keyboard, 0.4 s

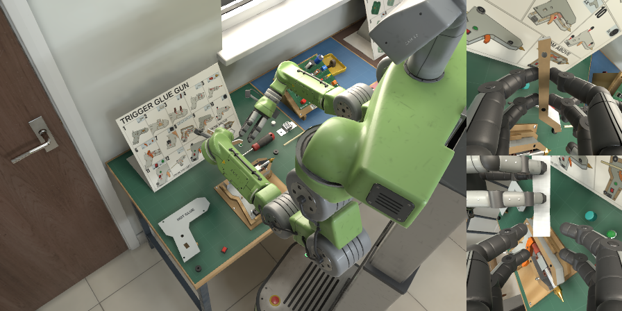R 42 1140 910, -56 60 -58, 0 69 72, 37, tips 19 -27 147, 18 27 146, -18 27 147, -18 -27 147. L -45 1141 896, 2 70 71, 48 -63 61, 6, tips 18 10 147, 18 -12 147, -18 -11 146, -18 11 146. Base. Camera 2009, 0 81 58, 100 0 0

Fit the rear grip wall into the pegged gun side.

R> d12 r12 w12 L> x6
